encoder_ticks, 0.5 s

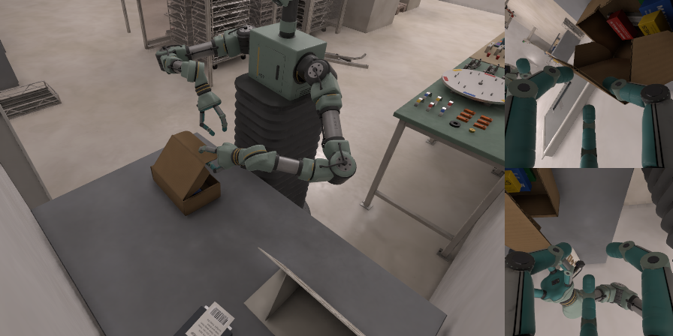R joints 74 33 -76 127 -118 75 100, 374 29 248, -3 62 -78, -86 39 34, 50, tips 0 -33 147, 28 17 147, -28 16 146. L joints 41 52 -50 111 -90 50 98, 481 101 217, 23 -88 -42, 31 47 -83, 47, tips 0 28 145, 36 -9 147, -26 -15 147. Torso joints 437. Base. Camera 964 887 976, -50 -55 -67, -77 64 5
2895,2423,1181,3488,711,2900,3189,50,0,-33,147,28,17,147,-28,16,146,2515,2641,1483,3313,1025,2617,3164,47,0,28,145,36,-9,147,-26,-15,147,437,0,0,2048

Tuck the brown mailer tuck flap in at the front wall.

2895,2423,1181,3488,711,2900,3189,50,0,-33,147,29,17,147,-28,16,147,2613,2623,1456,3207,1103,2802,3235,55,0,34,147,36,-14,147,-29,-17,147,437,0,0,2048
